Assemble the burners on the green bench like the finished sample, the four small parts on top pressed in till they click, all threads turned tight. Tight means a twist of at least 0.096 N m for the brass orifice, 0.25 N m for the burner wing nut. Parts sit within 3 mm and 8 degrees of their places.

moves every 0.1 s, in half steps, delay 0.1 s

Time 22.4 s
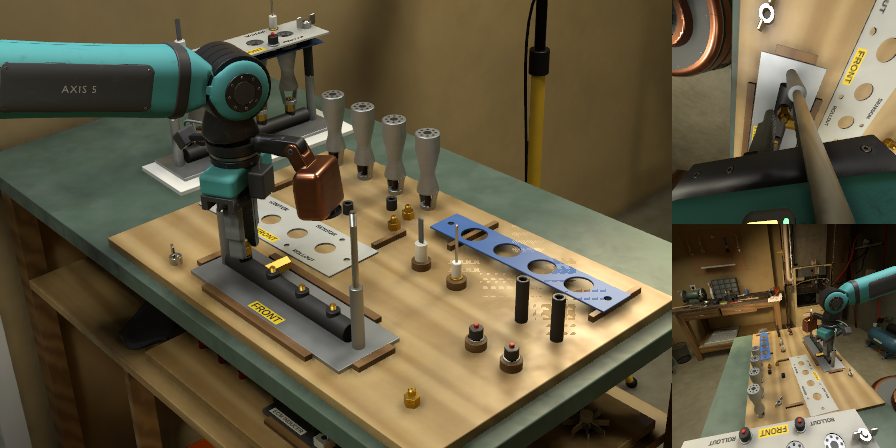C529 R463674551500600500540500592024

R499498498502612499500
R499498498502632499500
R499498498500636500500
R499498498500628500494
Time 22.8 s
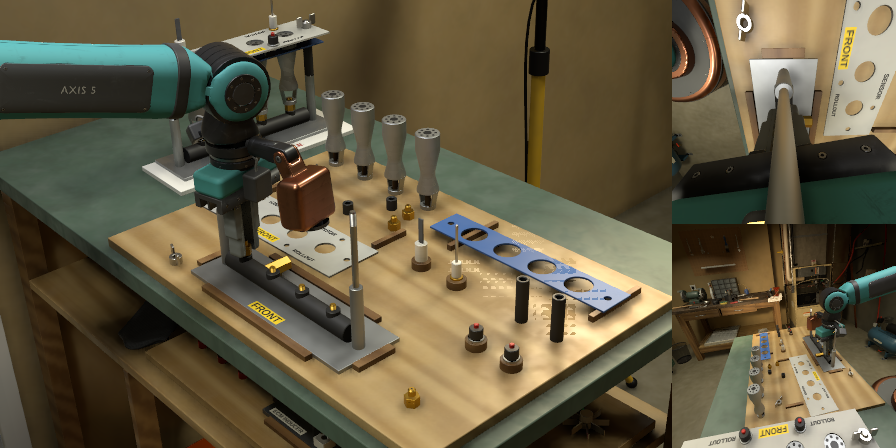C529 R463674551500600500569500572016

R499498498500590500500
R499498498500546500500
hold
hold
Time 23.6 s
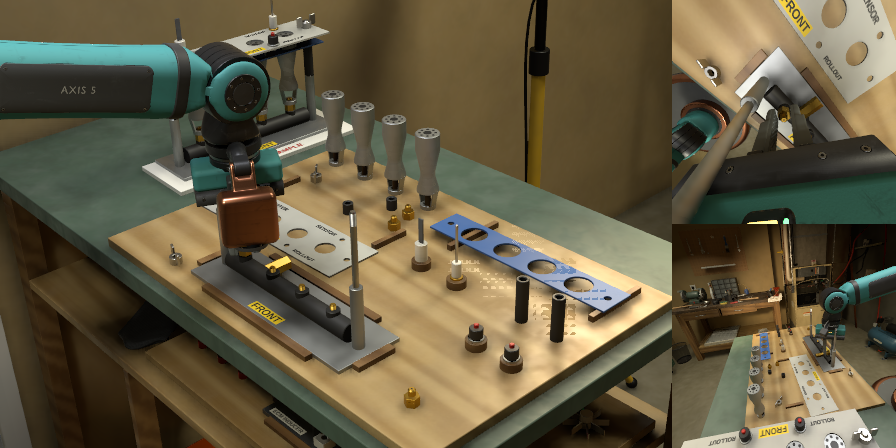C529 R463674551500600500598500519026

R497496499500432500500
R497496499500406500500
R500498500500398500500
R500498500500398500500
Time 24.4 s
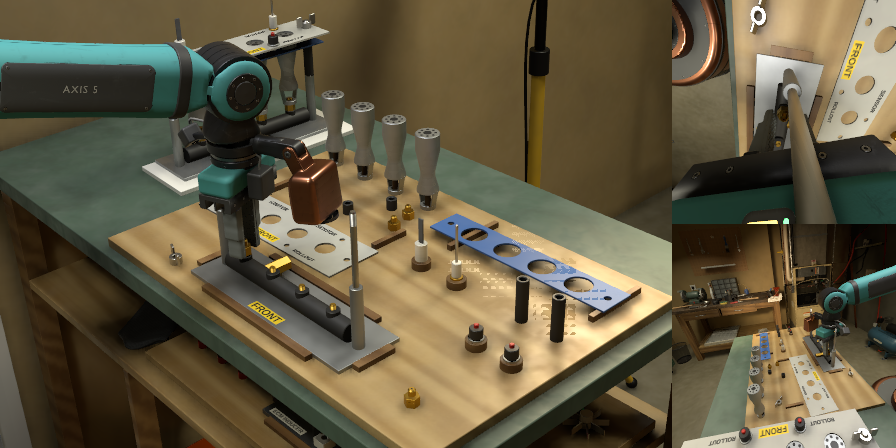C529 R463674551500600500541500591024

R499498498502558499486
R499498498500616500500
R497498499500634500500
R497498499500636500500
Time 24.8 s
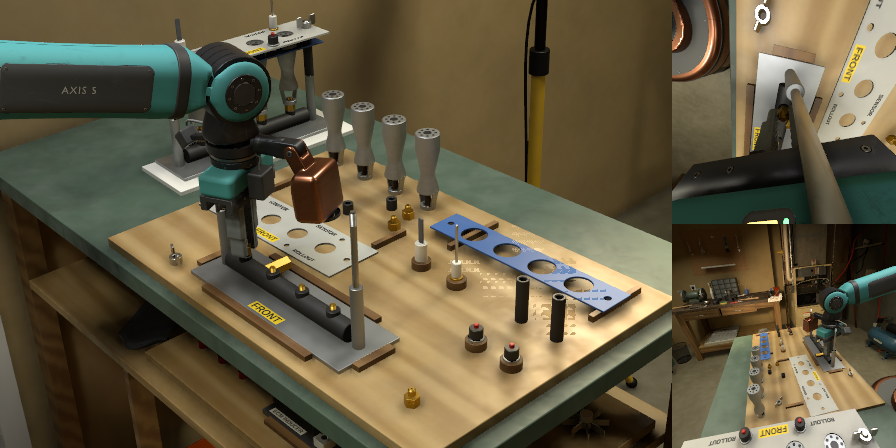C529 R463674551500600500553500585015

R497498499500620500494
R497498499500544500500
R499498498500454500510
R499498498500388500509
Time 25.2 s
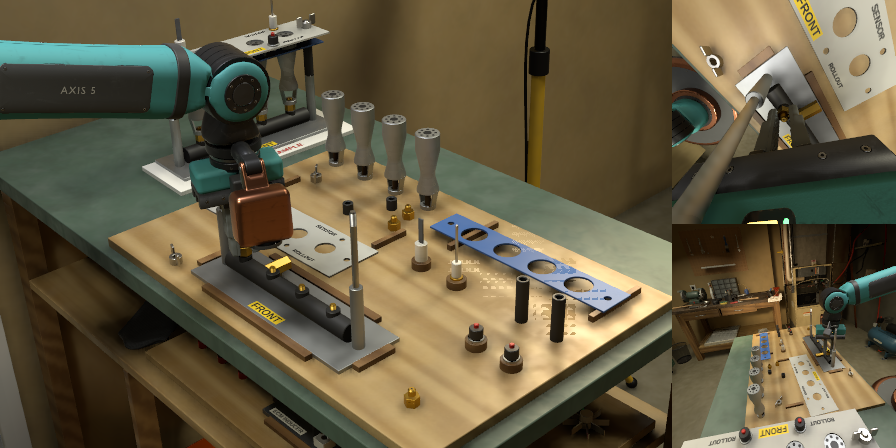C529 R463674551500600500595499532015

R499498498500366500500
R497498499500364500500
R497498499500380500500
R498498501500458500500
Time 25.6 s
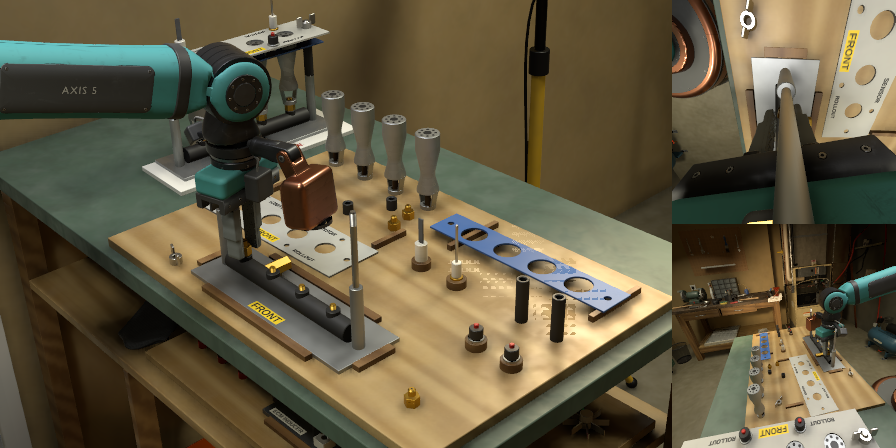C529 R463674551500600500549500587024

R500498500500546500486
R499496498500612500500
R499496498499632498500
R499496498499636498500
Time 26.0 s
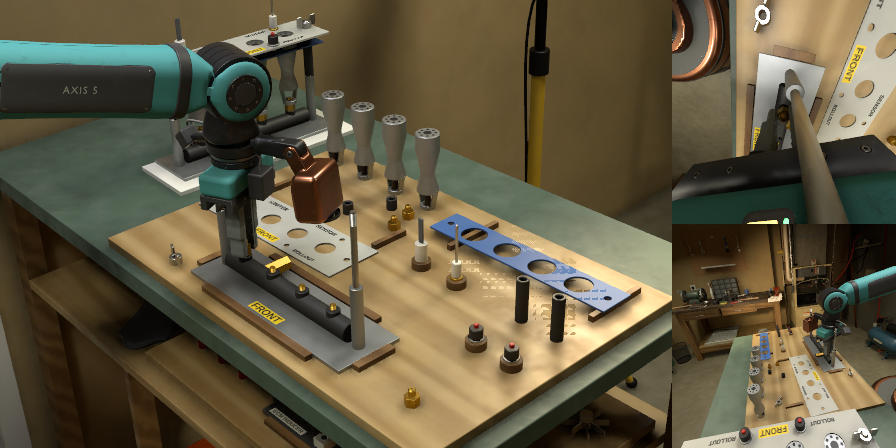C529 R463674551499600500553500585016

R499496498500620500494
R499496498500544500500
R499496498500454500510
R499496498500390500509
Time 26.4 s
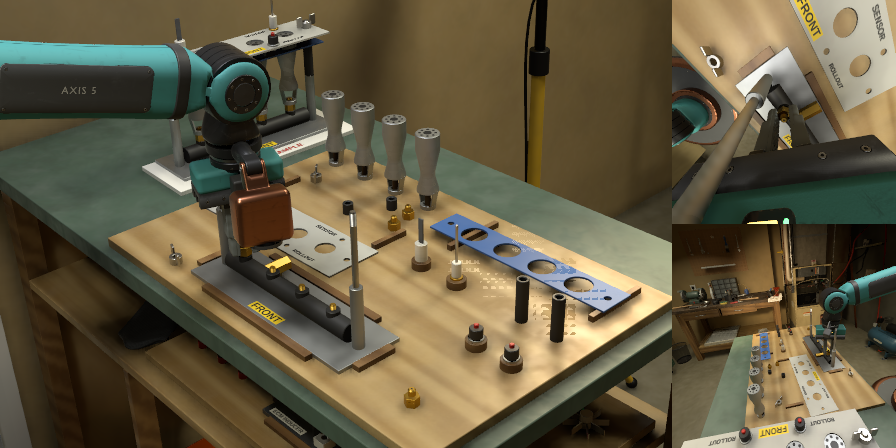C529 R463674551500600500595500532015

R497498499500368500500
R497498499500364500500
R497498499500378500500
R499498498500456500500
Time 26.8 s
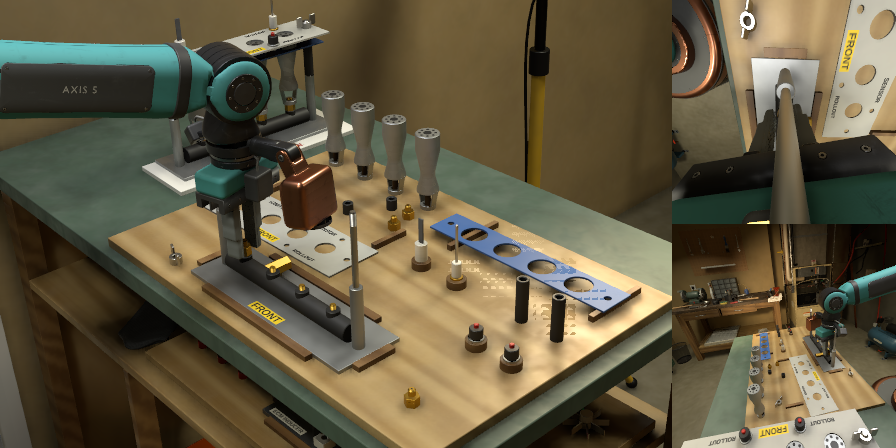C529 R463674551500600500558500581024

R499498498502546499486
R499498498502612499500
R499498498500634500500
R499498498500636500500
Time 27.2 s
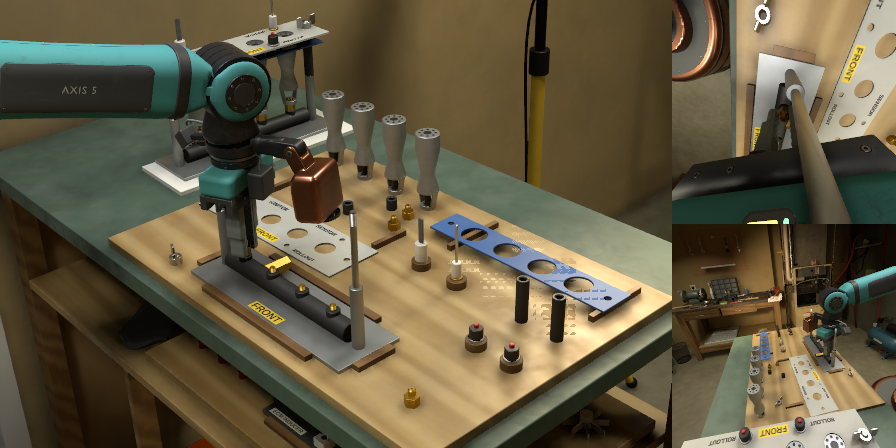C529 R463674551500600500544500590016

R499498498500622500494
R499498498500544500500
R499498498498454501510
R499498498498388501509
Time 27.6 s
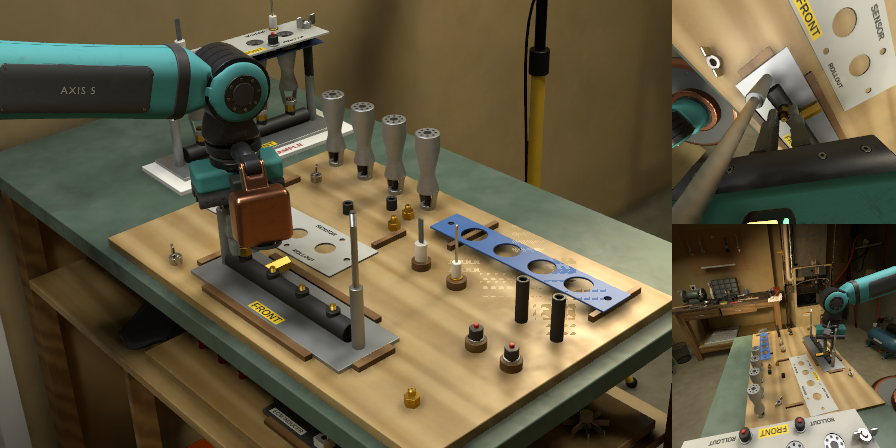C529 R463674551500600501595499533015

R497498499500366500500
R497498499502364499500
R497498499502380499500
R499498498500456500500
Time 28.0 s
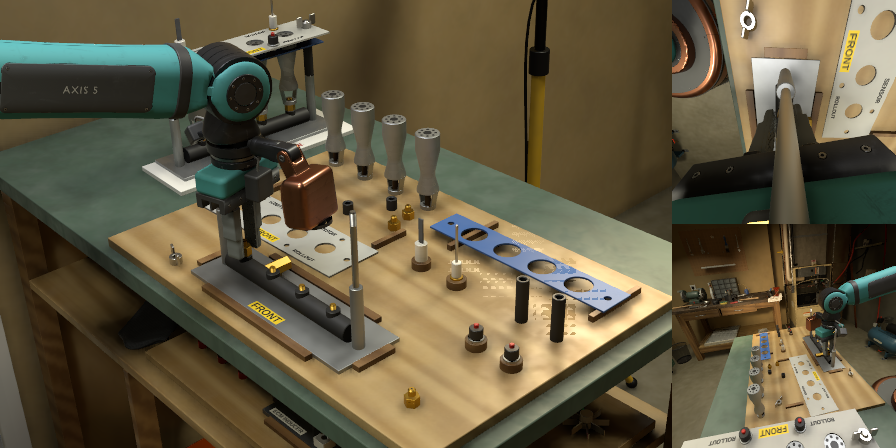C529 R463674551500600500549500587024

R500498500500546500486
R500498500500612500500
R499498498499634498500
R499498498499638498500
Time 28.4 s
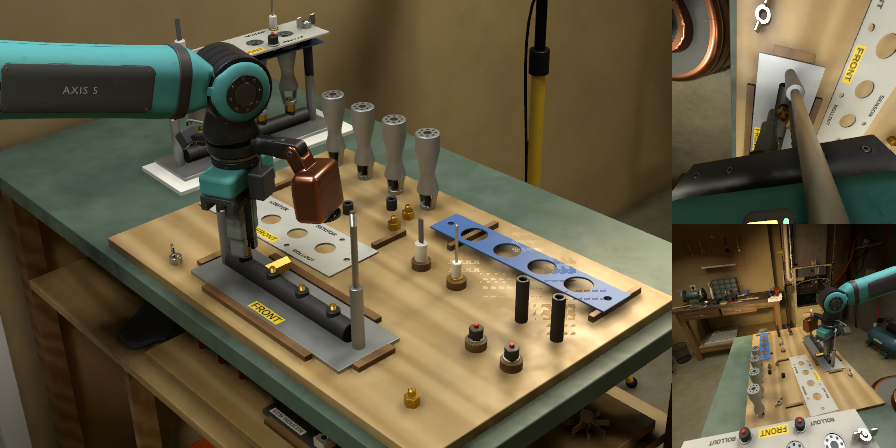C529 R463674551500600500552500585016

R499496498500622500494
R497496499500544500500
R497496499500454500510
R497496499500388500509
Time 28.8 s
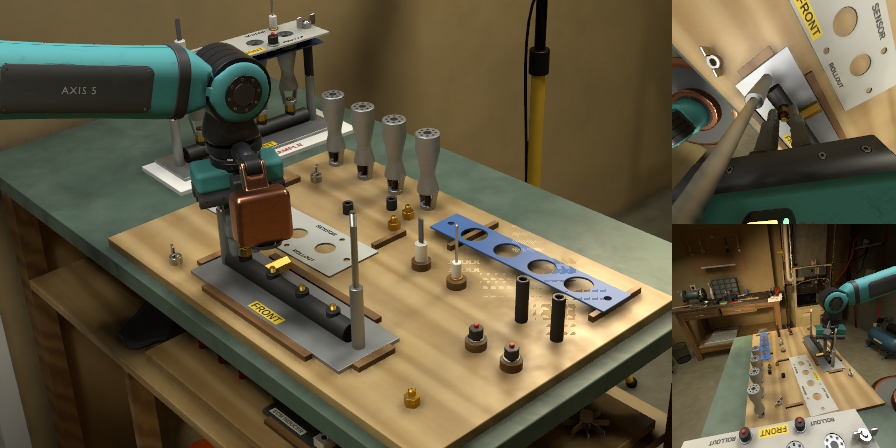C529 R463674551500600500595500532015

R499496498500366500500
R500498500500364500500
R500500500500378500500
R497498499500456500500
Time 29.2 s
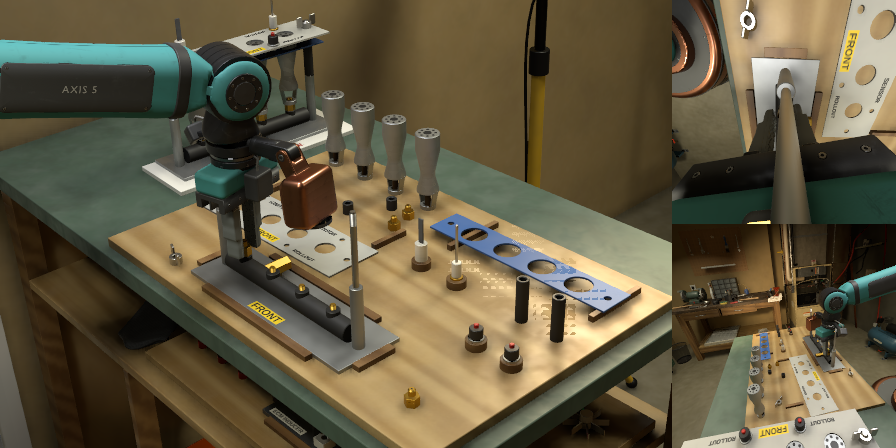C529 R463674551500600500558500581024

R497498499502546499486
R499498498502612499500
R499498498502634499500
R499498498500636500500
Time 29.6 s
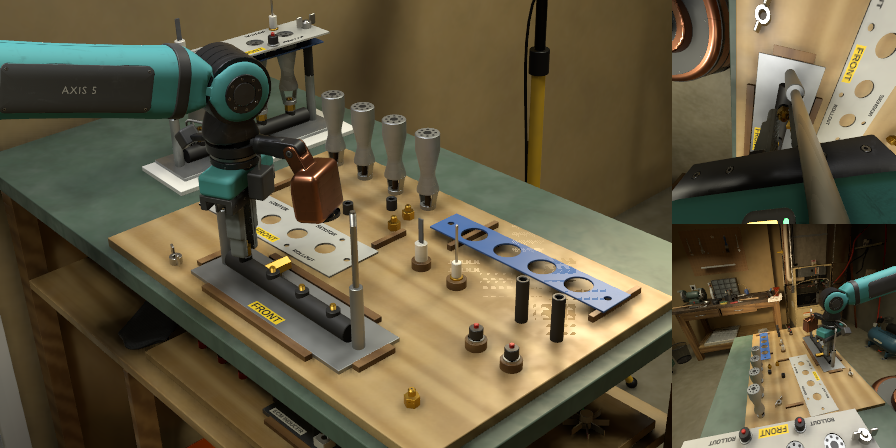C529 R463674551500600500544500590015

R499498498500630500494
R499498498500590500500
hold
R499498498500512500500
